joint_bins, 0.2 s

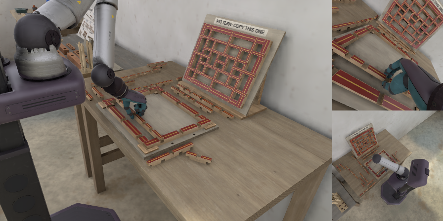R joints -30 68 -29 144 -11 -68 36, 347 -2 855, 5 2 -100, 100 -1 5, 9, tips 15 34 124, 24 58 126, 6 59 125, -9 40 61, -21 39 55. Torso joints 783. Base. Camera -53 -769 1377, 50 70 -50, 82 -57 3

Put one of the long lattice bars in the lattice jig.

123 117 124 131 126 140 127 0 128 128 128 128 128 128 128 128 128 128 128 126 128 128 127 128 128 128 128
